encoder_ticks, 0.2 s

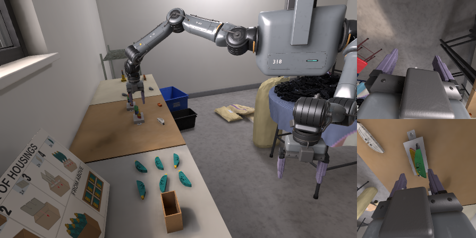R joints 36 118 -85 77 -48 31 37, 76 -808 104, 0 -1 -100, 43 -90 1, 58. L joints 35 -15 -27 77 11 -114 20, 547 -21 73, 0 0 -100, 0 -100 0, 94. Torso joints 419. Base. Camera 1158 -165 532, -85 -31 -41, -31 95 -8
2453,3393,1078,2923,1497,2406,2468,58,2448,1883,1737,2920,2178,746,2275,94,419,0,0,2048

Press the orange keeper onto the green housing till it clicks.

2519,3456,1010,2959,1492,2407,2565,58,2447,1883,1737,2921,2178,746,2276,94,419,0,0,2048
